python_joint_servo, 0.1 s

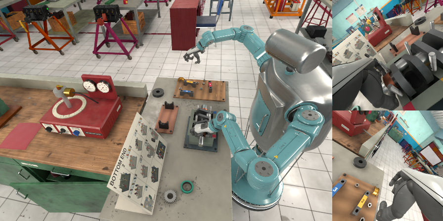R joints 137 79 -120 109 68 -76 58, 498 -458 202, 0 0 -100, 89 -45 0, 32, tips 15 14 108, 16 79 109, 6 44 74. L joints 89 48 -88 127 49 -74 78, 468 126 91, -3 -10 -99, -99 14 1, 26, tips 17 -19 107, 17 -75 107, 6 -45 64. Torso joints 287. Base. Camera 561 781 938, 9 -71 -70, -100 -6 -7
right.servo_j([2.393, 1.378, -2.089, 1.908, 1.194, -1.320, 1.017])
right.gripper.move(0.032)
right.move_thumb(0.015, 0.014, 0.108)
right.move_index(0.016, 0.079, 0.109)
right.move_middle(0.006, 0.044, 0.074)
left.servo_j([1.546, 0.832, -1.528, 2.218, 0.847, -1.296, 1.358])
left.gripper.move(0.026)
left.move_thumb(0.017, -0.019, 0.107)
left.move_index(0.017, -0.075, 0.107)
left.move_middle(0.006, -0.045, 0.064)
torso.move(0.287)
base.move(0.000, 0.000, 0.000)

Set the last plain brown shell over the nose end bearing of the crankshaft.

right.move_index(0.015, 0.079, 0.109)
left.servo_j([1.532, 0.832, -1.534, 2.215, 0.829, -1.288, 1.360])
left.gripper.move(0.011)
left.move_thumb(0.017, -0.021, 0.107)
left.move_index(0.017, -0.073, 0.107)
left.move_middle(0.006, -0.045, 0.063)
